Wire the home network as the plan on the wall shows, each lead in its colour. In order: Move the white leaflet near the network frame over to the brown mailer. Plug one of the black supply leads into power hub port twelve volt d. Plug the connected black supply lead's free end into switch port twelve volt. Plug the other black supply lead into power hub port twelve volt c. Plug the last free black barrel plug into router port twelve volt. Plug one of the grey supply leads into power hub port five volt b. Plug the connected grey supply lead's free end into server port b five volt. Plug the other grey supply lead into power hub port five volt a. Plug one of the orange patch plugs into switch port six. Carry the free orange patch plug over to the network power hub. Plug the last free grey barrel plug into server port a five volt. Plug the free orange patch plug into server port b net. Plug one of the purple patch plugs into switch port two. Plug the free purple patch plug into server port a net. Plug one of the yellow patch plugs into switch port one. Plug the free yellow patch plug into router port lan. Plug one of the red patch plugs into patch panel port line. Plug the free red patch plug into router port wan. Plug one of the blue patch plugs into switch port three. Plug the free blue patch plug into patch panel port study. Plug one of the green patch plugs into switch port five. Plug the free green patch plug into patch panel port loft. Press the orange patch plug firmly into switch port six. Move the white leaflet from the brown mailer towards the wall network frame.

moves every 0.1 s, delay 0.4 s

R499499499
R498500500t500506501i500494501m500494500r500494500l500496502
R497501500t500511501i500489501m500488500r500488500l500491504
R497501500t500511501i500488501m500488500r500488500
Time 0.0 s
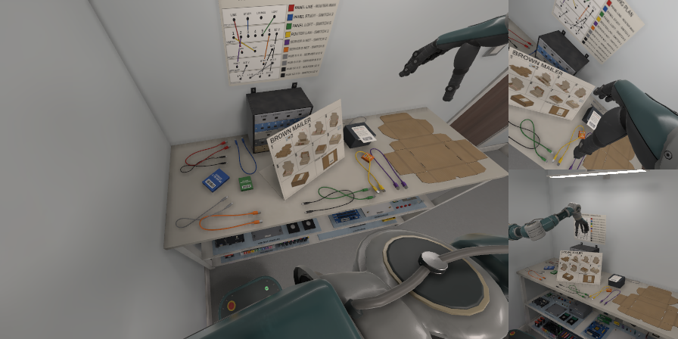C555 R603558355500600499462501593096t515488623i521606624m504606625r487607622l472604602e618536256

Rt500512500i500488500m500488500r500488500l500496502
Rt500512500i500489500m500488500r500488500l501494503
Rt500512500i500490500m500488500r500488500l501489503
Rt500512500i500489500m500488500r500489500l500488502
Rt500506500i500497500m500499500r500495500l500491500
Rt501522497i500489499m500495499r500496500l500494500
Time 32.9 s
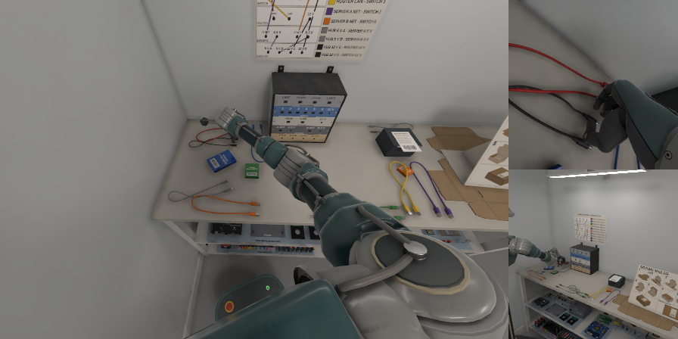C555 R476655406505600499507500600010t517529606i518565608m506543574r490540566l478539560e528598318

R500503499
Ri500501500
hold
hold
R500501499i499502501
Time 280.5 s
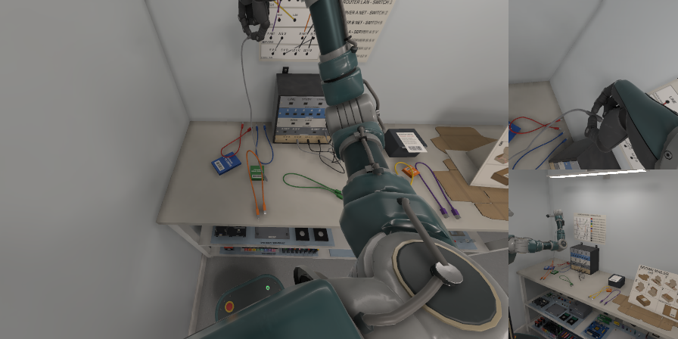C555 R499544391494598516439483577000t518536606i519555608m506545563r490543556l478542551e554566330

R513542479499492497500
R512541478499493497500
R511541478499494498500
R511541479499494498500
R510542479499493497500
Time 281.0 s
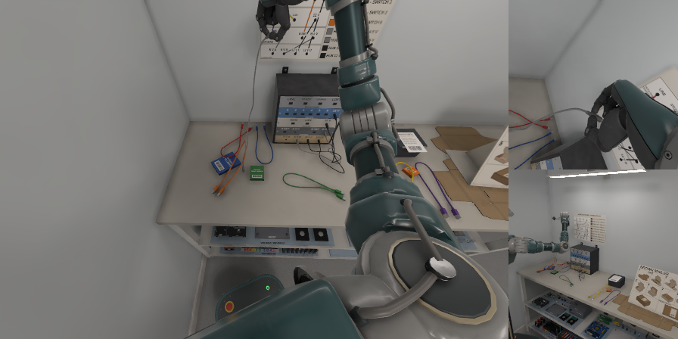C555 R510550394492597522431479569000t518536606i519555607m506545563r490543556l478542551e562569327

R509543480499490497500
R509543481498487497500
R508544482498487496500
R508543483498487496500
R507544482498487497500
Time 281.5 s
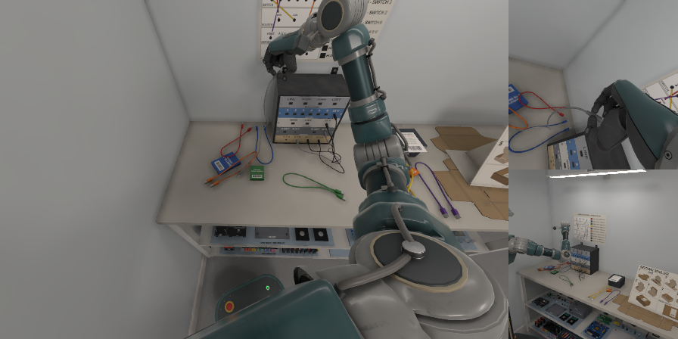C555 R516572383493598520422483560000t518536606i519555607m506545563r490543556l478542551e574584317

R508543482498488497500
R507544482499488497500
R507543482499488496500
R507543483498487496500
R508541484498485496500e504511486
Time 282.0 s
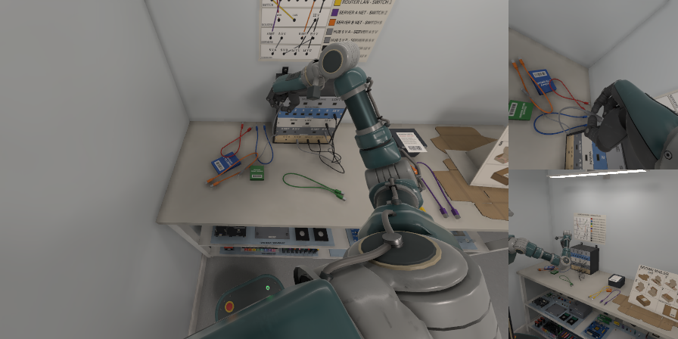C555 R520595375494599515409489541000t518536606i519555607m506545563r490543556l478542551e583593305

R508543488498485496500
R509544491499486497500
R510545496499486498500
R512545500499486498500t501506498
R510542504499487498500
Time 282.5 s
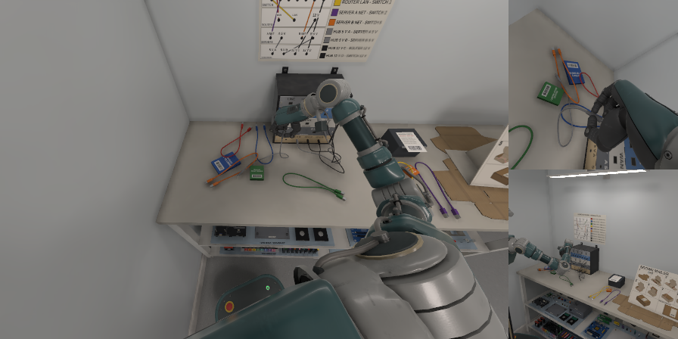C555 R525617367497599511402495518000t518536606i519555607m506545563r490543556l478542551e588599296

R508536506499487498500
R505529507499490499500
R503524508
R501520508
R499518508
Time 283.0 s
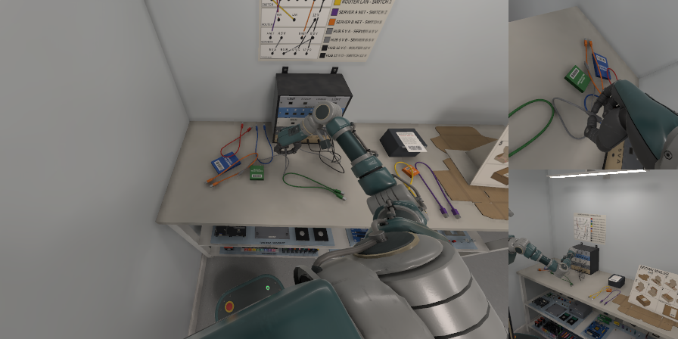C555 R530639367498600509400499495000t518536606i519555607m506545563r490543556l478542551e586603293

R499516508
R498515508
R498513507
R498511506
R499506503
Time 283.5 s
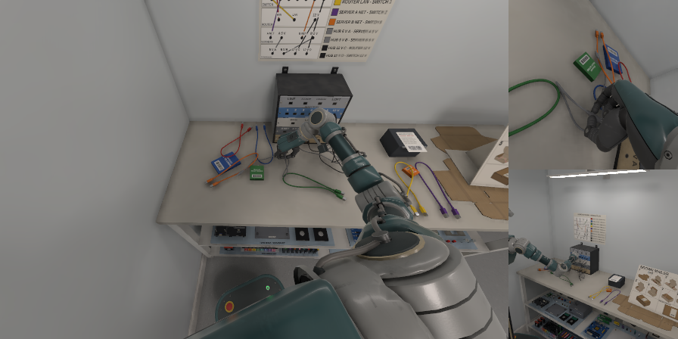C555 R531651371498600508401499488000t519536606i519555607m506545563r490543556l478542551e580605297

hold
R500499499
hold
hold
hold
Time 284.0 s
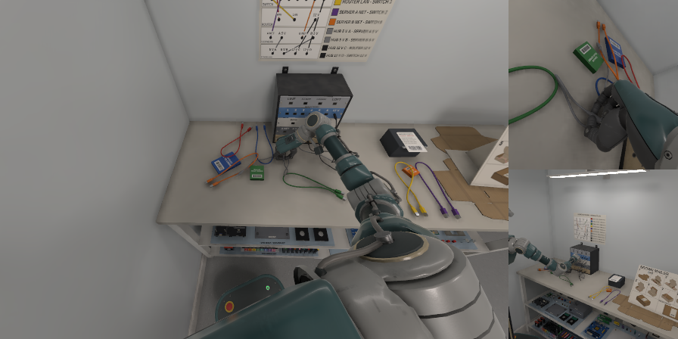C555 R531657375498600508401499488000t519536606i519555607m506545563r490543556l478542551e576606299

hold
Rt500506498i502494496
Rt500502499i501498498
Rt500499500i500501500
Rt500498500
Rt500498500i499502500
